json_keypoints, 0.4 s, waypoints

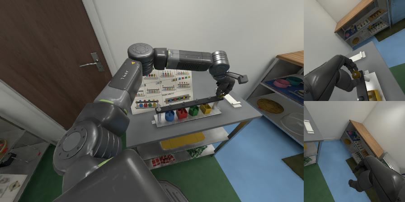R 474 -370 323, 0 0 -100, 100 0 0, 12, tips 14 28 125, 15 66 126, 6 43 74, -10 41 66, -22 39 60. L 633 162 130, -1 0 -100, -96 27 1, 20, tips 15 -30 124, 24 -65 125, 6 -64 124, -10 -43 56, -22 -42 51. Base. Head 50 41. Camera 97 64 521, 42 58 -70, 76 -64 -8
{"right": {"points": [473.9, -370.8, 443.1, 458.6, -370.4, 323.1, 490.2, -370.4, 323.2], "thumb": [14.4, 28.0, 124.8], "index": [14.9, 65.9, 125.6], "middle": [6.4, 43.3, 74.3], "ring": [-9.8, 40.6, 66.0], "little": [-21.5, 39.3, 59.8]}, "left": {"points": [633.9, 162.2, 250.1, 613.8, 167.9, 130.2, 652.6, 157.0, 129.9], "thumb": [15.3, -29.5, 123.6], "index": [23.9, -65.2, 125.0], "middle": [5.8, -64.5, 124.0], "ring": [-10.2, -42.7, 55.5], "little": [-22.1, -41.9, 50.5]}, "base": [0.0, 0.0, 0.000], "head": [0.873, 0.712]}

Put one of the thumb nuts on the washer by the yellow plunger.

{"right": {"points": [473.7, -371.2, 442.8, 458.4, -370.8, 322.7, 490.0, -370.8, 322.9], "thumb": [14.5, 27.9, 124.8], "index": [14.8, 65.7, 125.6], "middle": [6.3, 43.3, 74.1], "little": [-21.0, 39.1, 59.1]}, "left": {"points": [634.4, 162.6, 250.9, 626.9, 172.7, 130.8, 642.6, 152.2, 130.9], "thumb": [16.6, -55.6, 113.6], "index": [21.0, -49.8, 119.8], "middle": [5.4, -54.4, 119.3], "ring": [-10.6, -42.2, 56.0], "little": [-21.7, -41.9, 50.5]}, "head": [0.872, 0.712]}
